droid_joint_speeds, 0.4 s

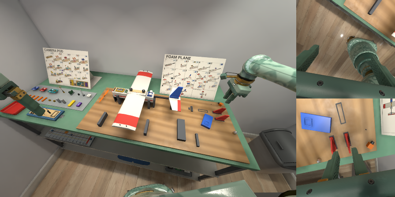R joints 85 72 -83 81 119 -102 -30, 475 -516 151, 0 0 -100, 94 -34 0, 27. L joints 138 74 -109 122 154 -126 93, 365 342 330, 0 0 -100, 0 -100 0, 110. Torso joints 328. Base. Head -8 46. Camera 149 -11 565, 69 -10 -72, -14 -99 0

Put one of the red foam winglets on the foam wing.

[-0.17, -0.09, -0.01, -0.10, -0.14, 0.24, -0.14, 0.81, 0.00, 0.00, 0.00, 0.00, 0.00, 0.00, 0.00, 0.00, 0.000, 0.000, 0.000, 0.000, 0.00, 0.00]
